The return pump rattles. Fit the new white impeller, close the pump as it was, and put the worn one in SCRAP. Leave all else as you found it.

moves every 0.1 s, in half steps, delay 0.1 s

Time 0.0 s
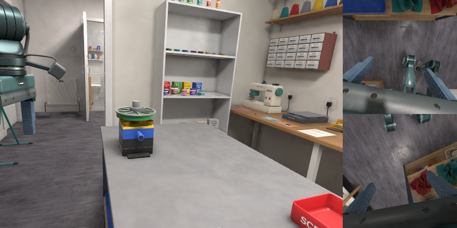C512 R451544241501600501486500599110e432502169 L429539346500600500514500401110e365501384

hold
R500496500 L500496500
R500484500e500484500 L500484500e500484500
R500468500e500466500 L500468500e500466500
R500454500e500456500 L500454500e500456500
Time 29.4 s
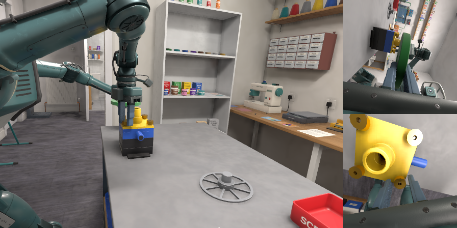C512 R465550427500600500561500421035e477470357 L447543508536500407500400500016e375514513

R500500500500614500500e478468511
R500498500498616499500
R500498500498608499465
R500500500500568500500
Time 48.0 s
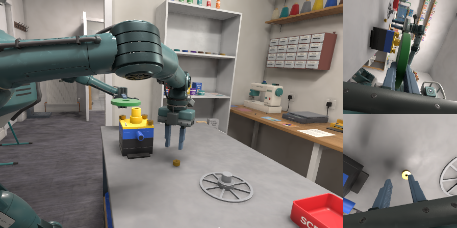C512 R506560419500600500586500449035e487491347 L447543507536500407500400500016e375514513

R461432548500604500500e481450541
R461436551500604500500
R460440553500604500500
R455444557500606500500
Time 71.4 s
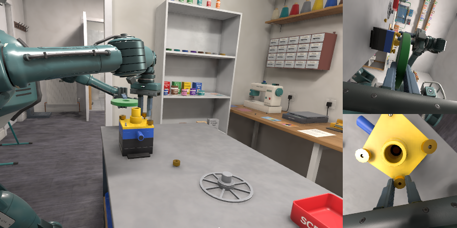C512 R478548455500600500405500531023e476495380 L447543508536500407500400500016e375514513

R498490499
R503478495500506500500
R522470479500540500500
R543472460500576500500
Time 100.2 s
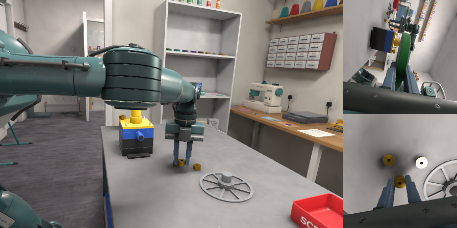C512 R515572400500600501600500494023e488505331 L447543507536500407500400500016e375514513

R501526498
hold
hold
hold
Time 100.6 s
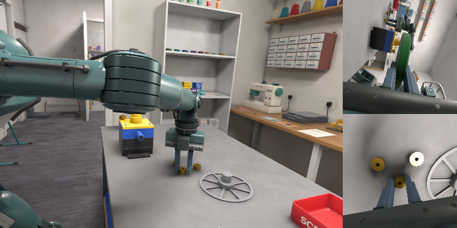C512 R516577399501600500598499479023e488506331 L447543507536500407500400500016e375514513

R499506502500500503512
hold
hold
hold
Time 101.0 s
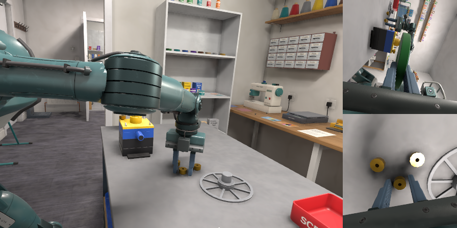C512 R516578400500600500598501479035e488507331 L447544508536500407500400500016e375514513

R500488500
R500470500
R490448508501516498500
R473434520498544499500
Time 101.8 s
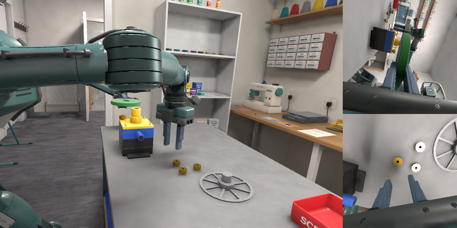C512 R503556410500600501569500428035e488496336 L447543507536500407500400500016e375514513

R423430563500590500500
R423430563500590500500
R422434565500590500500
R418442567500590500500
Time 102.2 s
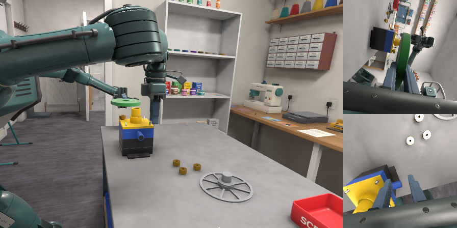C512 R488542422500600500518500402035e486488345 L447543507536500407500400500016e375514513

R416456568500588500500
R417472569500584500500
R422484565500578500500
R430494558500568500500
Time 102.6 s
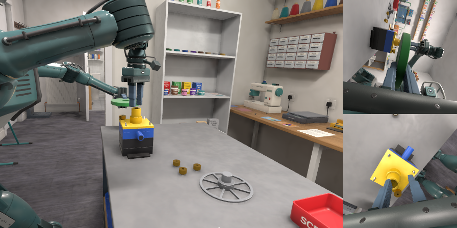C512 R468534439501600500451500413035e479478364 L447543508536500407500400500016e375514513

R439506548500558500500
R455518537500550500500
R471526524502534501500
R489526509502516501500
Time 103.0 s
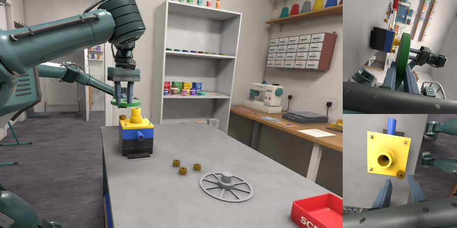C512 R458536446500600500424500435035e474477372 L447543508536500407500400500016e375514513

R499518502
R500508500
hold
hold
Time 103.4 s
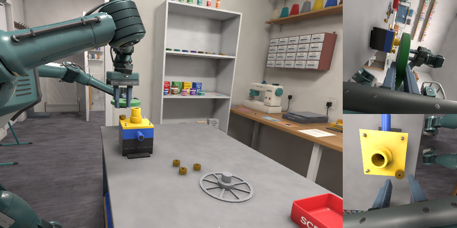C512 R457539447500600500422500438035e474478374 L447543508536500407500400500016e375514513

hold
R500516500
R502532501
R502542501
R500540500
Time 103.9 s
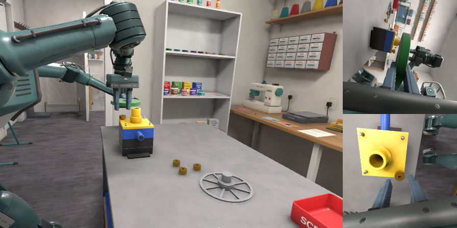C512 R457544447500600500422500437035e475481374 L447543508536500407500400500016e375514513

R498532499
R500522500498500499464
R500510500
hold
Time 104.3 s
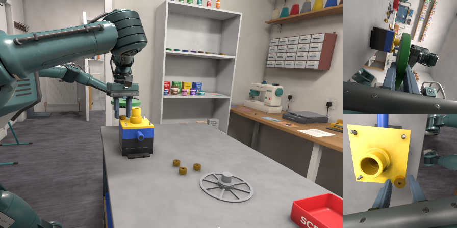C512 R457550447500600500422500437034e475483375 L447543507536500407500400500016e375514513

hold
R500500500500492500500
R500500500502450501500
R500500500502404501500
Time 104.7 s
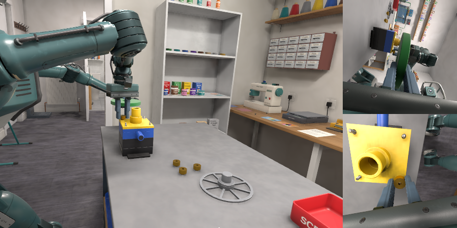C512 R457550447500600500426500433023e475484375 L447543508536500407500400500016e375514513

R500500500500382500500
R500500500500380500500
R500500500499378502500
R500500500499378502500
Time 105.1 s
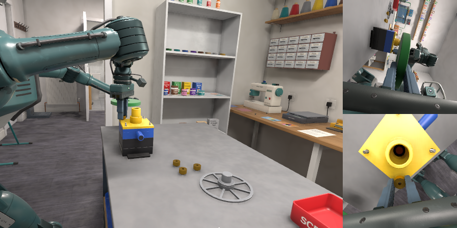C512 R457550447500600500502500400023e477488375 L447543507536500407500400500016e375514513

R500500500499378502500
R500500500499378502500e502508501
R500500500499380502500
R500500500499380502500
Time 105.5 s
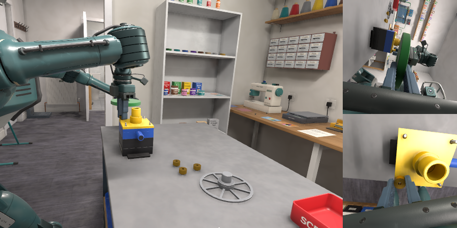C512 R457550447500600500573500431023e477490375 L447543508536500407500400500016e375514513

R500498500499378502500
R500498500500378503500
R500498500500378503500
R500498500500378503500
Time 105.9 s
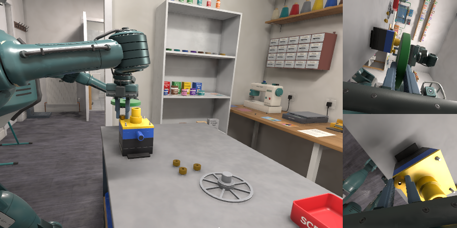C512 R457550447501600500597499525023e478494375 L447543508536500407500400500016e375514513

R500498500499378502500
R500498500499380502500
R500498500499378502500
R500498500499378502500
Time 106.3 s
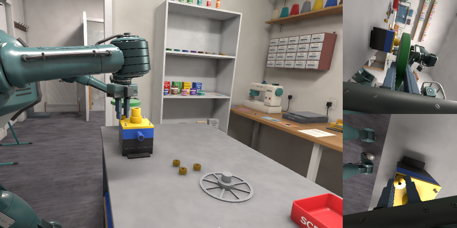C512 R457550447501600501551499586023e479495375 L447543507536500407500400500016e375514513

R500498500498378503500
R500498500499378502500
R500498500499378502500
R500498500499378502500
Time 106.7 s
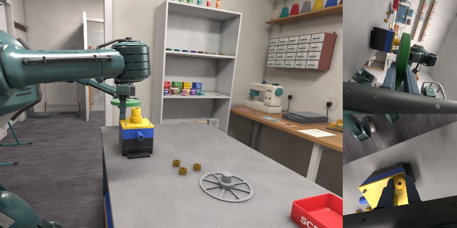C512 R457550447500600501464499593023e479498375 L447543508536500407500400500016e375514513

R500498500500378500500
R500498500500388500500
R500498500500428500500
hold
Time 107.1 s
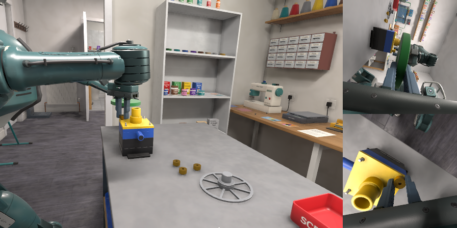C512 R457550447500600500406500533023e479499375 L447543508536500407500400500016e375514513

hold
hold
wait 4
R500498500500500500512
hold
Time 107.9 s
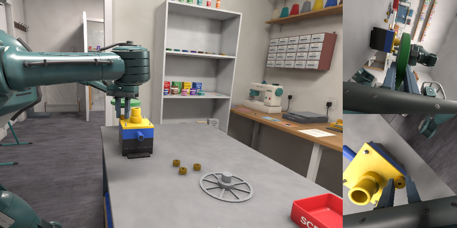C512 R457550447500600500402500521023e479499375 L447543508536500407500400500016e375514513

hold
hold
R500500500500524500500
R500500500500570500500e498490503
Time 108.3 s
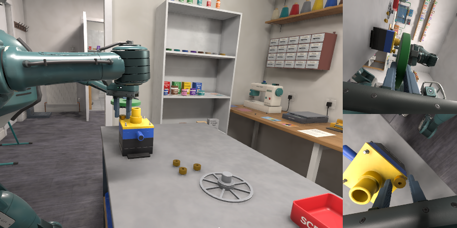C512 R457549447500600500402500521035e479499375 L447543508536500407500400500016e375514513

R500500500500604500500
R498500499500614500500
R500500500500616500500
R500500500500616500500
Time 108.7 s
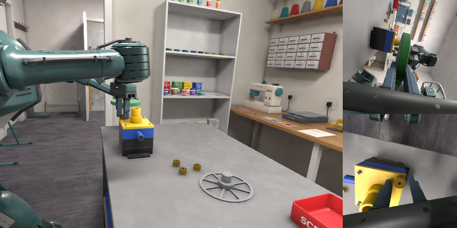C512 R457549447500600500444500583035e479497375 L447543507536500407500400500016e375514513

R500500500500616500500
R500500500498616499500
R500500500498616499500
R500500500501616498500
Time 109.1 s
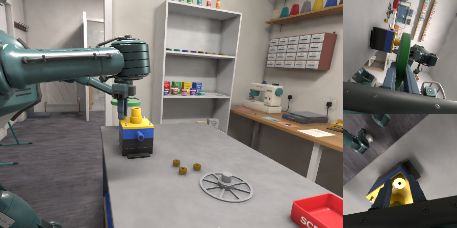C512 R457549447500600500526500596035e478496375 L447543507536500407500400500016e375514513

R500500500501616498500
R500500500500614500500e497484500
R500500500500616500500
R500500500501616498500
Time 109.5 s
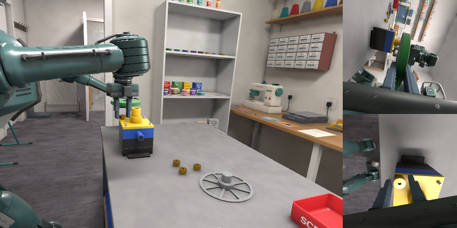C512 R457550447500600500585500553035e478494375 L447543507536500407500400500016e375514513

R500500500500616497500
R500500500498616499500
R500500500500614500500
R500500500501616498500
